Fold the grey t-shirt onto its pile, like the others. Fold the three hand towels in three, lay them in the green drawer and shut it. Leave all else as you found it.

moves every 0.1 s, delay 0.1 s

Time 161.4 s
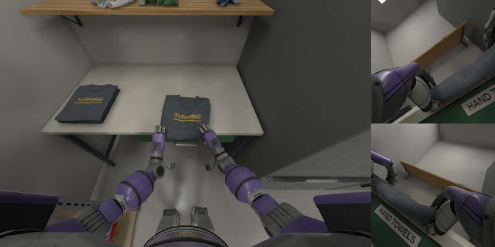C554 R521651340463552577477415547042t515518624i521574625m504575625r488574622e566603238 L469651340500552586499586448040t516482624i521427625m504427625r487427622e436603236 E500554

R501502499i500496500m500495500r500495500 L500501498501500500500i500504500m500505500r500505500
R501502499501500501500t500505500i500496500m500495500r500495500 L500501498t500495500i500504500m500504500r500504500
Rt500505500m500495500r500495500 L500501499t500495500i500504500m500505500r500505500
R500501499i500495500m500495500r500495500 L500502500t500494500i500504500m500505500r500504500
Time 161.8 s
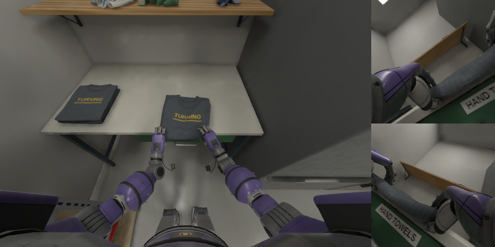C554 R522652339463551577478414546032t515523624i521569625m504569625r488568622e565603238 L469651339500551586499586449030t515478624i521432625m504433625r487433622e436603236 E500554

Rt500509500m500495500r500495500 L500502499501500500500i500504500m500505500r500505500
R500501499t500505500i500495500m500495500r500495499 Lt500494500i500504500m500505500r500505500
R500501500501500500500t500509500i500496500m500495500r500494499 Lt500495500i500504500m500505500r500505500
Rt500504500i500496500m500495500 Lt500495500i500504500
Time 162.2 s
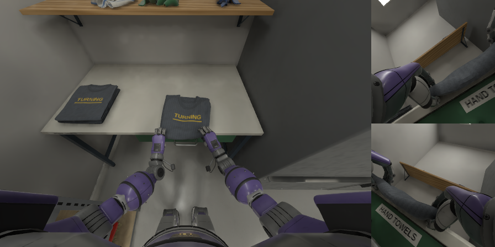C554 R522652339463551578478414546020t515530624i521565625m504564625r488562622e565603238 L469652339500550586499586450019t515472624i521437625m504438626r487439622e436603236 E500554

Rt500505500i500495500m500495500 Lt500495500i500504500
Ri500495500 Lt500498499i500501500m500502499r500502500
Rt499505500i500494500m500496499r500498500 Lt501486496i500507498m500506498r500505500
Rt500511497i500494498m500495498r500495500 Lt502477491i499513495m500510496r500505500
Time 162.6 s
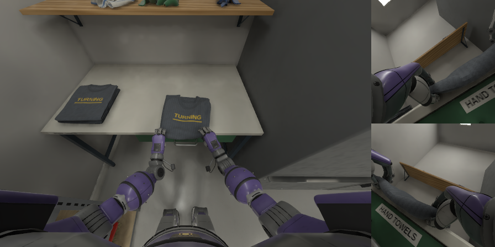C554 R522652339463550578478413545013t516533625i521561626m504560626r488559622e565603238 L469652339500550587499587450011t515467625i521440625m504441626r487442622e436603236 E500554

Rt502522492i499488495m500492496r500494500 Lt503476491i499514495
R501501499t502524491i499487495m500491497r500494500 Lt502481492i499512495
Rt502527489i499485494m501490496r500495499 Lt503477489i500515494m501510495
Rt504530486i499482493m501489495r501493497 Lt504475488i500516493m501511495r500503499
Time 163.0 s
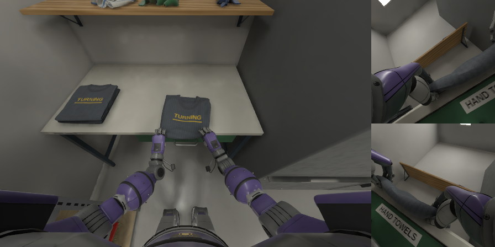C554 R522652339463550578478413545007t515537624i520559625m504559626r487556623e565603238 L469652339500550587499587450004t515461623i520441625m503442626r487445622e436603236 E500554

Rr501492497 Li500517493
R500502500 Lt503475488m501512495
Rm501489495r501494497 L500501500500500500500
Rt504529486r501493497
Lt503474488
Rr501494498
hold
Li497517493r501503499
R501499500 L500499500
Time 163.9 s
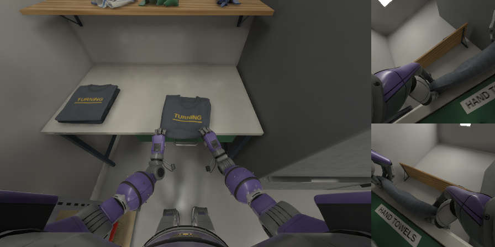C554 R522651339463549579478413544006t515538624i519560625m505558626r487555622e565603239 L469652339500549587499587451003t516461623i523442625m503443626r487446622e437603237 E500554

R501495500 L500495500
R501492501 L499491501i500518493
R500489501 L499488502
R500487502r501495498 L500487503m501512495r500503500
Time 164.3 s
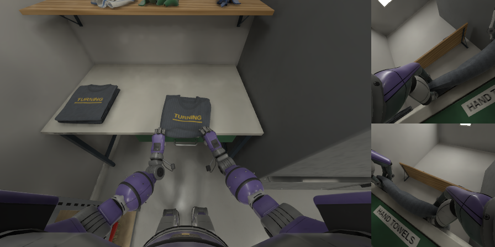C554 R522650339463550578478413545006t515538624i519560625m505558626r487553622e566603237 L469650339500550587499587450003t515460623i520441625m503443626r487446622e435603235 E500554

R500486503 L500486502
R500485504498500500500 L500485504498500500500t503474488e500500490
R500485504496500499500 L500485505496500500500i498519493r500503499e501501488
R500483506494500498500 L500483506494499500500e503501488
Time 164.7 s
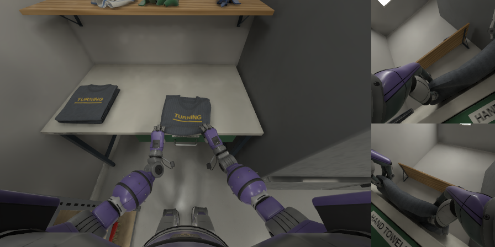C554 R522644340463551578478414546005t515539624i519560626m505557625r488552622e568602235 L469644341500551586499586449002t516460623i522441625m503444626r487447623e434603232 E500554

R500482508494500497500r500496498 L500483507493499500500i498519492m502512494e505501489
R500479510494500497500 L500480510493500500500t503472487r501503499e510502490
R500481511494500497500 L500481511493500500500e513503492
R500480512494500497500 L500479512493500500500e515503495
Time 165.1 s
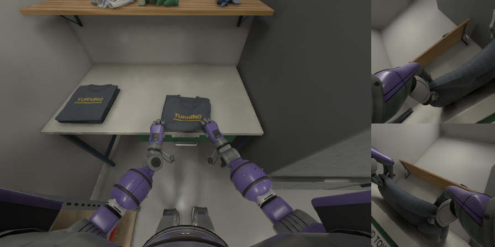C554 R522637343465558573475419553005t515538624i519560626m505557625r487552621e573601234 L469637344500559581500581441002t516461623i521442626m503444626r487448622e436604228 E500554

R500478514494500497500 L500478514493500500500e515502500
R500477515494500497500 L500477515494500500500e506501507
R500477516494500497500i501481492 L500476516494500500500e491499516
R500483511495501498500 L500483511495500500500e486498516
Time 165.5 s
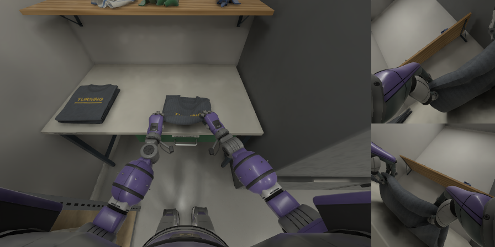C554 R522629349467566568471425560005t516538624i519560625m505557625r487551621e576600237 L469629349500566575500575434002t516461623i521442626m504444626r487448623e441605228 E500554

R500492505 Le491498508
L500500500
hold
hold
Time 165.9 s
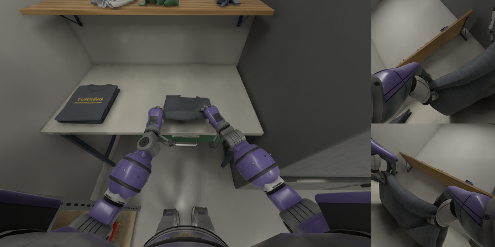C554 R522624352469570565470428563005t516538624i520560625m505557625r487551621e577599240 L469624352500569572500572431002t516461623i521442626m504445626r487448623e437604232 E500554

hold
hold
L500501500
hold
R500500500
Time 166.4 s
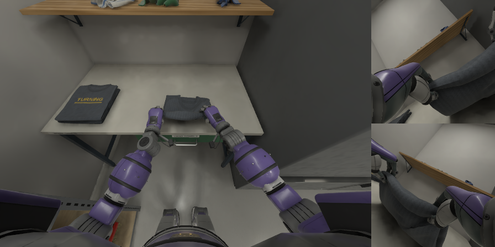C554 R522624352469570565470428563005t516538624i520560625m505557625r487551621e577599240 L469624352500569572500572431002t516461623i521442626m504445626r487448623e437604232 E500554

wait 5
R500490505499499499500 L500491505499501500500
R500481511498499499500 L499481511
R501475515498499499500 L499475514499501500500
R500477513498499499500 L500477513498501500500
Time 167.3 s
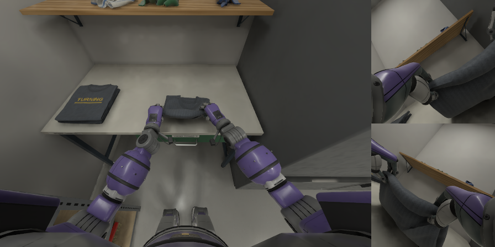C554 R522620354469570564469429563005t516538624i520560625m505557625r487551621e579598243 L468621354501570572500572430002t516461623i521442626m504445626r487448623e435603235 E500554

R501475513498499499500 L499475512
R500475512498498499500 L499476511499502500500
R501474511498498499500 L500475511499502500500
R500475510498499499500 L500475511498502500500
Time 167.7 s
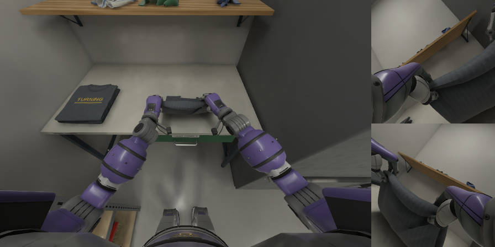C554 R522611359469573561467431565005t516538624i520559625m505557625r487551621e583594250 L468611359502571570498570429002t516461623i521442626m504445626r487448622e429600243 E500554

R500475509497499499500 L499474509
R500474508498499499500 L499475508499501500500
R501474507498499499500 L499475506499501500500
R501473506498499499500 L500473505499501500500e488489517
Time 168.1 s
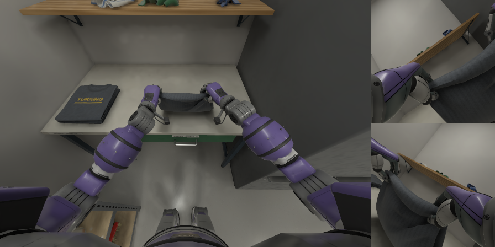C554 R522601363469575558465434566005t516538624i520559625m505557625r487551621e587589257 L468601363503572569497569428002t516461623i521442626m504445626r487448622e424597250 E500554

R501474504498499498500 L499474504499501500500
R500474503498499499500 L499474504499501500500
R500473503498499499500 L499474503499501500500
R501474503498499499500 L500473502499501500500
